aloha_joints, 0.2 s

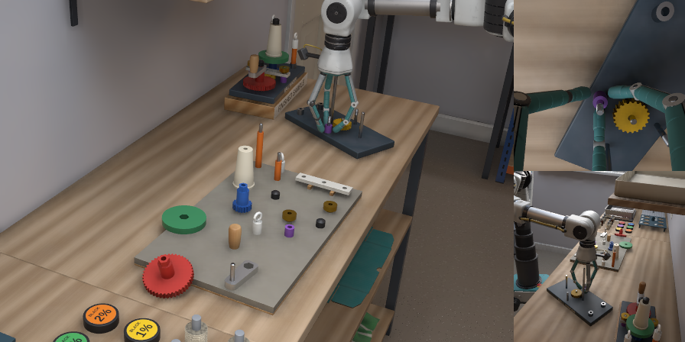R joints 69 88 -73 73 -89 83 -58, 431 -658 35, 0 -1 -100, -74 -67 1, 25, tips 0 -19 199, 16 10 200, -16 9 199. Torso joints 317. Base. Camera 449 929 746, 8 -88 -47, -99 -12 6
[1.206, 1.540, -1.271, 1.269, -1.560, 1.443, -1.006, 0.14, 0.000, -0.019, 0.199, 0.016, 0.010, 0.200, -0.016, 0.009, 0.199, 0.317, 0.000, 0.000, 0.000]

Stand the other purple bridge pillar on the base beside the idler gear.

[1.226, 1.547, -1.249, 1.277, -1.570, 1.484, -1.004, 0.17, 0.000, -0.022, 0.200, 0.018, 0.011, 0.200, -0.018, 0.011, 0.199, 0.317, 0.000, 0.000, 0.000]
